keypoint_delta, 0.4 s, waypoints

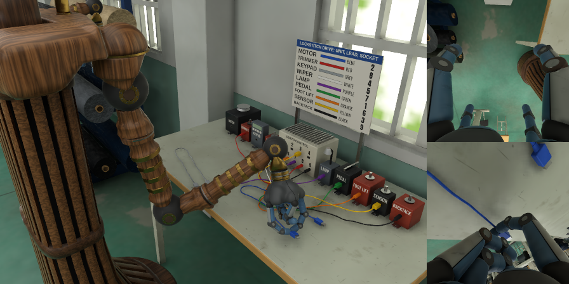R 239 805 920, 17 90 -41, 35 -44 -82, 0, tips 0 33 124, 9 -1 163, -1 -29 69, -9 -1 163. L -581 478 1861, 0 100 0, 99 0 -14, 195, tips 0 110 179, 110 0 179, 0 -110 179, -110 0 179. Base. Camera 1640, -1 45 89, 100 2 0

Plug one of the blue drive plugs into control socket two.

R490499497495500497493500497t500501499i487500489m501503491r513501490 L500500500 B500500500
